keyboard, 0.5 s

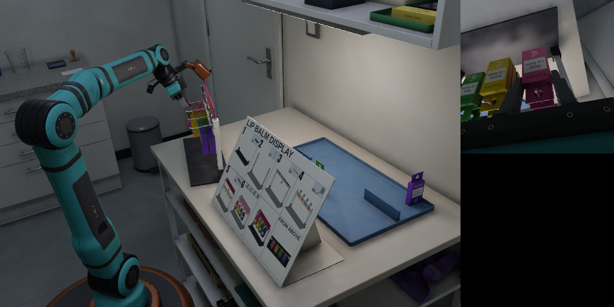R -213 638 1517, 41 91 7, -17 0 99, 45. Base. Camera 809, -4 49 87, 100 8 0

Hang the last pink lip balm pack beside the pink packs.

> d1 x2
